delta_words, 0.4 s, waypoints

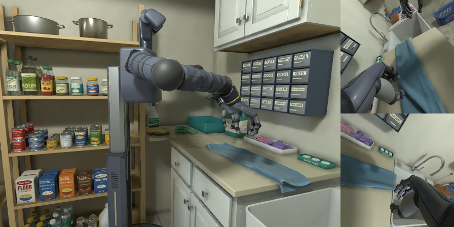R 315 184 801, -1 100 0, 100 1 -4, 31, tips 15 24 124, 21 70 125, 4 70 125, -13 70 122, -28 72 109. L 347 224 1128, 0 100 1, -62 -1 79, 31, tips 15 -23 124, 20 -69 125, 4 -70 126, -12 -70 122, -28 -72 109. Base. Camera 1286, 0 13 99, 100 -1 0

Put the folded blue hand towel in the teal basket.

R right 0 tipaway 0 close 1t500500500i500500500m500500500r500500500l500501500 L right 50 down 50 near 108 tipnear 1 cw 12 open 31t500516500i500484500m500484500r500484500l501485500 B500500500
